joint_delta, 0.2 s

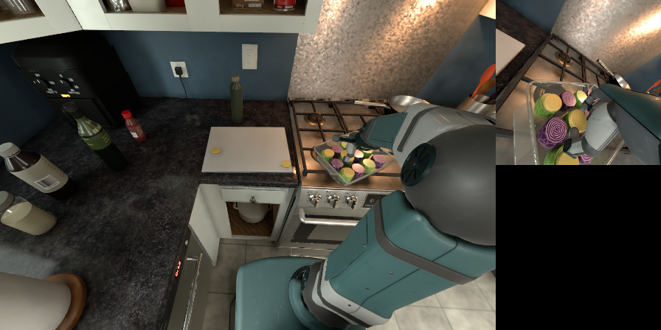R joints 26 2 124 18 1, 490 -197 1029, 0 1 -100, 89 -46 0, 21, tips 16 22 107, 17 71 108, 6 44 65. Torso joints 592. Base. Head 0 50. Camera 17 173 1539, 64 0 -77, 0 -100 0

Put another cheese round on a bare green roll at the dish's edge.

R564532462503494485t500503499i500497499m500500500 B500500500
